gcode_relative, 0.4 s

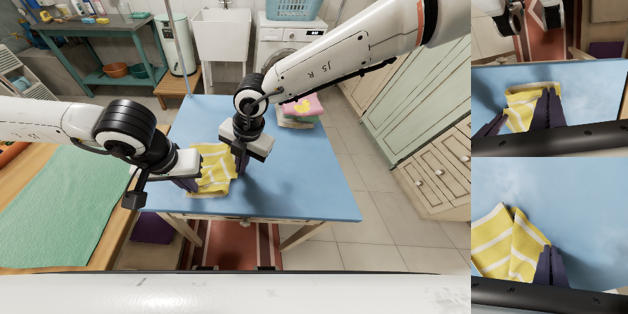R 419 -16 813, 4 6 -100, -52 -85 -7, 2. L 348 121 826, 15 -11 -98, -2 99 -11, 3. Base. Head 0 52. Camera 145 0 1228, 61 0 -79, 0 -100 0

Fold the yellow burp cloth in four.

T1 G91 G1 X4.8 Y7.2 Z22.2 A0.7 B-0.1 C0.0 S0.0
T2 G91 G1 X0.0 Y0.0 Z0.0 A0.0 B0.0 C0.0 S0.0
